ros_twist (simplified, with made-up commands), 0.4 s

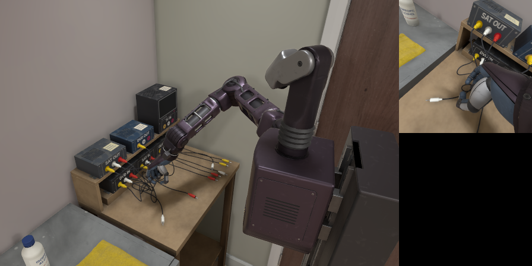R 470 -161 914, -24 29 -93, 97 -1 -26, 10, tips 14 23 91, 14 56 92, 5 36 62, -8 34 55, -18 33 50. Base. Camera 56 538 1619, 30 -80 -51, -93 -37 3

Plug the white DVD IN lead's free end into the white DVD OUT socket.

twist: {linear: {x: -0.050, y: 0.065, z: -0.163}, angular: {x: -0.03, y: -0.03, z: 0.79}}
gripper: {position: 0.010}
thumb: {thumb_x: 0.000, thumb_y: 0.000, thumb_z: 0.000}
index: {index_x: 0.000, index_y: 0.000, index_z: 0.000}
middle: {middle_x: 0.000, middle_y: 0.000, middle_z: 0.000}
ring: {ring_x: 0.000, ring_y: 0.000, ring_z: 0.000}
little: {little_x: 0.000, little_y: 0.000, little_z: 0.000}
cmd_vel: {linear: {x: 0.000, y: 0.000}, angular: {z: 0.000}}
